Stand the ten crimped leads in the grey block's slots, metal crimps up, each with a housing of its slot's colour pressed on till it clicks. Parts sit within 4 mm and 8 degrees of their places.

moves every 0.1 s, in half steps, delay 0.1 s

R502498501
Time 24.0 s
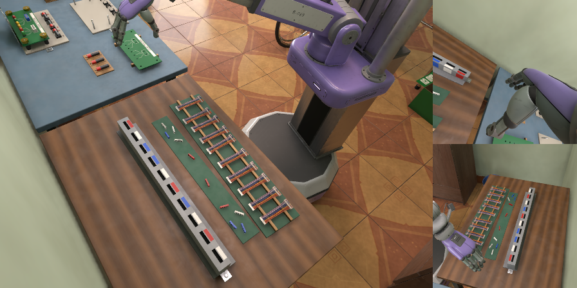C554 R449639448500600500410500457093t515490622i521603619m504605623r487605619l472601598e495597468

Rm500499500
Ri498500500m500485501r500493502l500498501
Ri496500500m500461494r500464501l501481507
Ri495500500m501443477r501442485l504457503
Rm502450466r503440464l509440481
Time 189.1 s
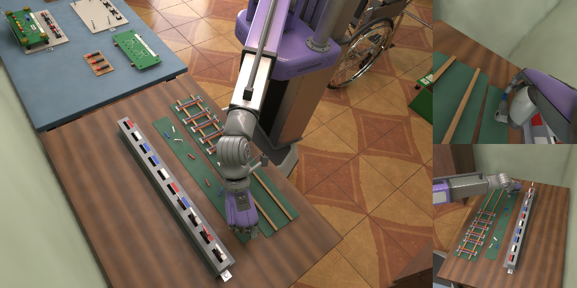C554 R530692325500600495529496405003t518531604i518565605m507533572r492529566l483531558e525641377

R457424521493490515500
R440422528492488518500
R425426534490486518500
R416434535490488518500
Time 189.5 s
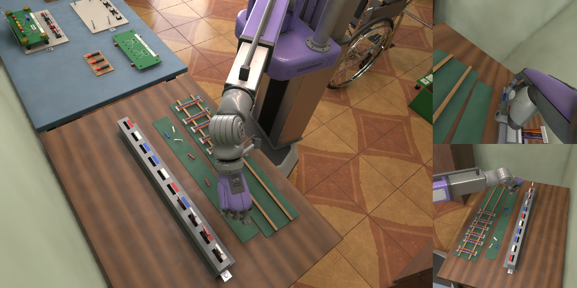C554 R521678329490599490537494407003t518531604i518565605m507533570r492529564l483531557e521629381

R413446534490488518500
R414458530490488518500
R419470528490488516500
R427478522491488514500
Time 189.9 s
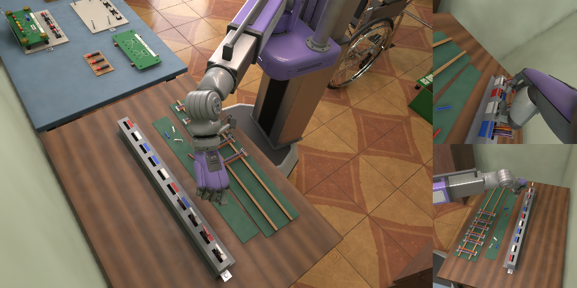C554 R504668334480596482545492411003t518531604i518565605m507533570r492529564l483531557e510621389

R435488516491490514500
R446496509491490514500i501491496
R459502503492492512500
R471504499492492510500
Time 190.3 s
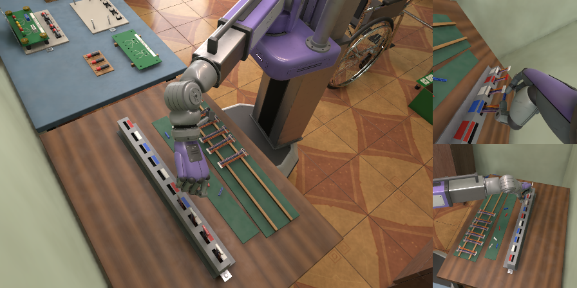C554 R492666337473593474552492415003t518531604i518565605m507533570r492529564l483531557e500621394

R485504499
R496502501497498503500
Rt501508497i502492496
hold
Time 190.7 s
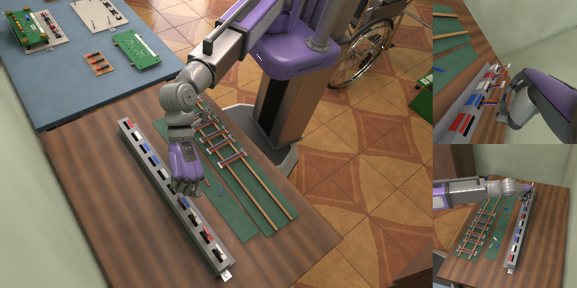C554 R489667336471591471555491417003t517531604i518565605m507533570r492529564l483531557e498622394

hold
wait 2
Rt500507497
hold
hold
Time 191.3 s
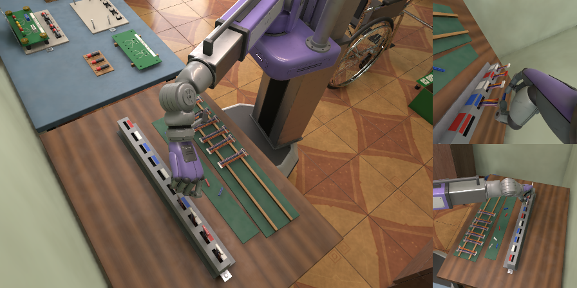C554 R489667336471591471555491417003t518531604i519565605m507533570r492529564l483531557e498622394

R491504495490502511500
R485512489482502523500
R484514490477502530500
R491510495478500528500
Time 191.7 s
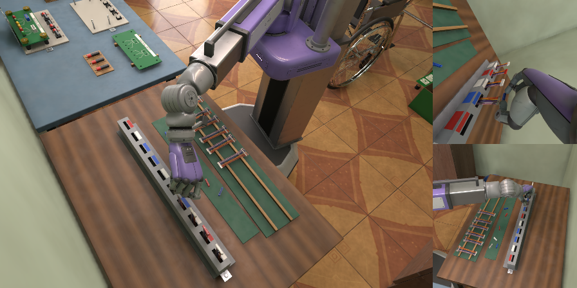C554 R488668335467589468555490417003t518531604i519565605m507533570r492529564l483531557e499625395

R496510501485500518500
R499510502
R503506505
R506502506499500502500
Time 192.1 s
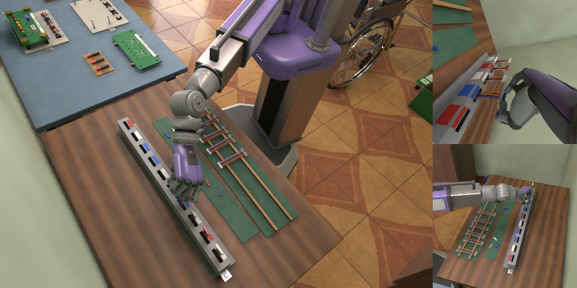C554 R486670334454578458556489418003t518531604i519565605m507533570r492529564l483531557e503630398

R509498509
R508498507
R506498506
R503498503501500498500
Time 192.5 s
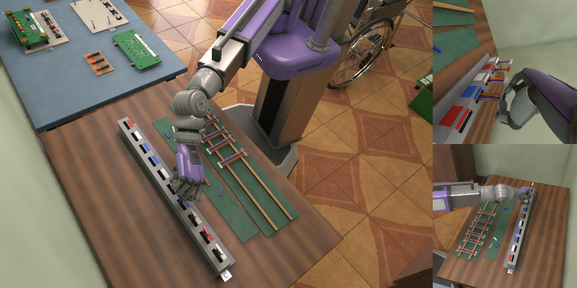C554 R487671335453578458556490418003t518531604i519565605m507533570r492529564l483531557e504631400

R499492502501500496500
R497486501504500493500
R501482504511500487500
R504482506515500480500
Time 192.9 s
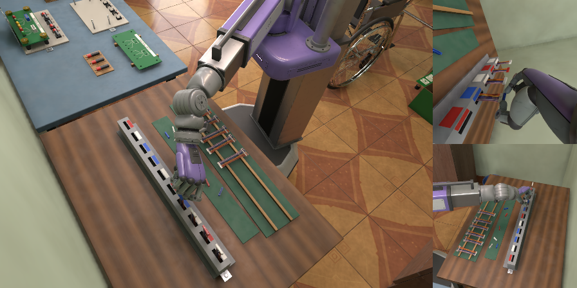C554 R487670335455579459556489418003t518531604i519565605m507533570r492529564l483531557e504629399

R504482506517500474500
R504484506517500474500
R503488503512500483500
hold
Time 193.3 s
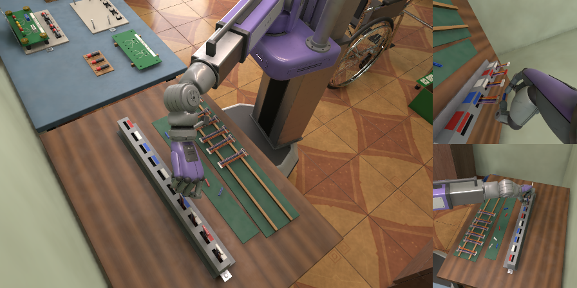C554 R489668336467589468554490417003t518531604i519565605m507533570r492529564l483531557e499624396

hold
hold
R503508505491500514500
R504516506481500525500
